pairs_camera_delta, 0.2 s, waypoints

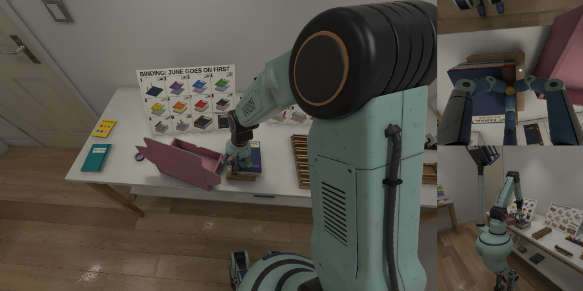R 70 67 738, -1 56 83, -78 -52 35, 12, tips 0 -14 132, 13 7 132, -11 7 131. Base. Head 0 56. Camera 726, 0 -56 -83

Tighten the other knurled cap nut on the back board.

position x=+0 y=+0 z=-1 rotation rx=-0.3 ry=+13.7 rz=+19.4 grip=-12 thumb thumb_x=+0 thumb_y=+17 thumb_z=-13 index index_x=-22 index_y=-13 index_z=-21 middle middle_x=+20 middle_y=-12 middle_z=-20 | base forward=+0 left=+0 turn_left=+0.0 | head pan=+0.1 tilt=-0.1
